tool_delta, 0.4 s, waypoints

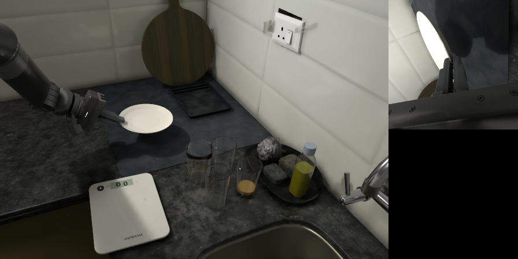R -220 550 813, 78 55 29, -52 83 -18, 4. Camera 1488, 1 58 81, 100 -1 0

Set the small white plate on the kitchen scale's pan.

R528545410500520513496
